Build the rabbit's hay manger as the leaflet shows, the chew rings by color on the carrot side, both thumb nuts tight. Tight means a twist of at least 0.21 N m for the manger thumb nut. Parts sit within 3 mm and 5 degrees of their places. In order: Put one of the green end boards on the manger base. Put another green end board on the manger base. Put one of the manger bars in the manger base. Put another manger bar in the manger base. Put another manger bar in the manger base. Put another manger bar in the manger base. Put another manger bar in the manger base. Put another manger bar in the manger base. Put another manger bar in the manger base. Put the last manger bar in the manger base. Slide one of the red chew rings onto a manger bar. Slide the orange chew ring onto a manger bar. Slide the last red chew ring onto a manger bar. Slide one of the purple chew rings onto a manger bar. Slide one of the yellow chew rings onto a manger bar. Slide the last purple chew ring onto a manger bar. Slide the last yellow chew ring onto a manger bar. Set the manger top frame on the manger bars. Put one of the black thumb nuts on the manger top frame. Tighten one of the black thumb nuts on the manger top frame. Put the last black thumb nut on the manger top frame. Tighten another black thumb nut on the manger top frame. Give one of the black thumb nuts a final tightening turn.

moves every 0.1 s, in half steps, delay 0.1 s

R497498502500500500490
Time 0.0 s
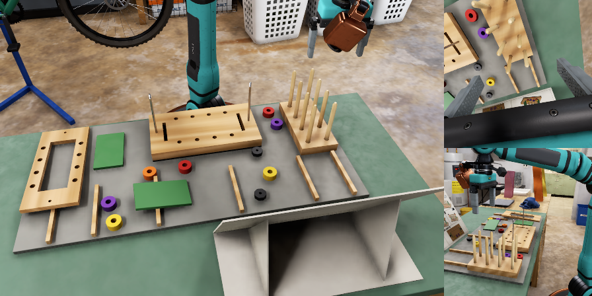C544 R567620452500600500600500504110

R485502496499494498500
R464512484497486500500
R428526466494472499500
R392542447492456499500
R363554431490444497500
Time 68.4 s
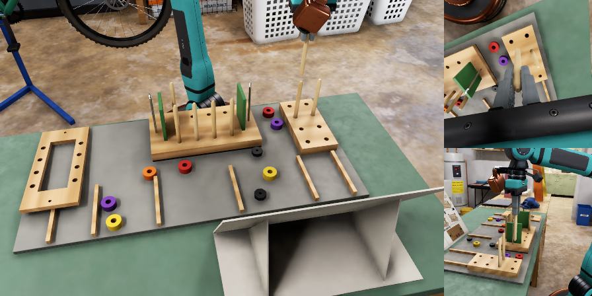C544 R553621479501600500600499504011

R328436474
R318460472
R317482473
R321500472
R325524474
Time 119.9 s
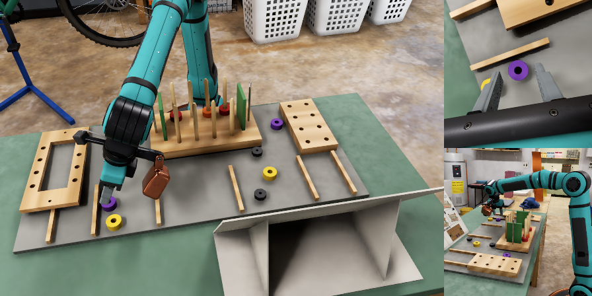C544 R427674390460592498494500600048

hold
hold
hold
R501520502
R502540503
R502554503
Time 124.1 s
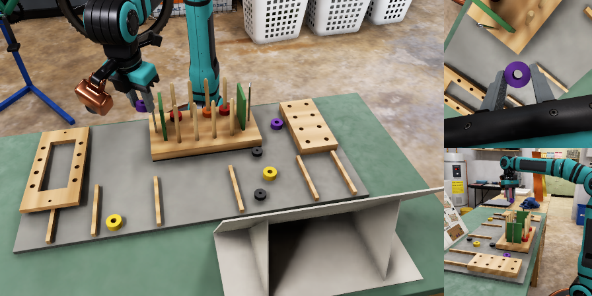C544 R451638428509599513584500446035

R555498589502628499500
R554500587500626497500
R551500584502626496500
R549502581501626492500
R548504576499626488500
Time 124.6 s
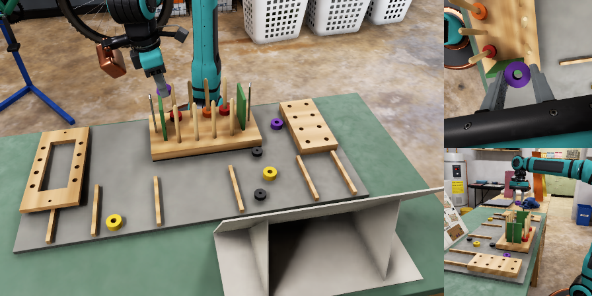C544 R462638444516599502516500401035

R545506571497626485500
R543508565493626483500
R538510559489624481500
R534512554484622482500
R529512550481618484500
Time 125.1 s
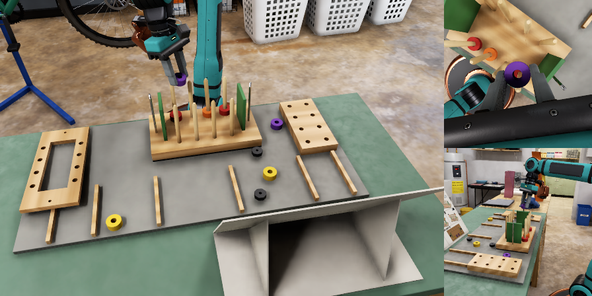C544 R470639457520597484439500421035

R523512545481606487500
R517508537481586491500
R512506526486560495500
R506502515
R503500508496516498500
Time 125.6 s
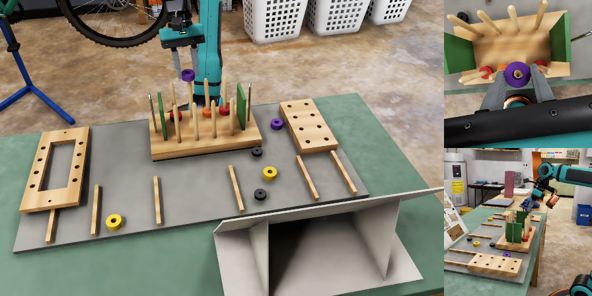C544 R474642465509592463403500475035

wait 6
R498500501
hold
hold
R500500500
hold
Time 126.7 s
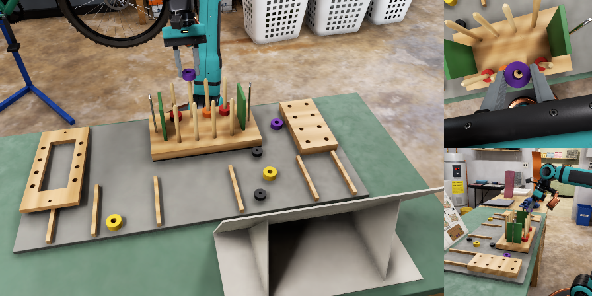C544 R475642466507592460402500482035

hold
R500514500
R498532501
R498552501
R498568501
R500588500
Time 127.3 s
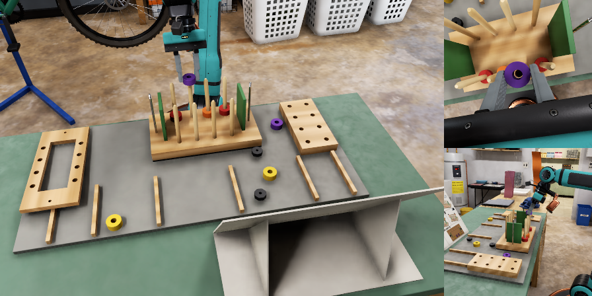C544 R475647466507592460402500482035

R501606502
R501608502
R500600503
R498586501
R498574501
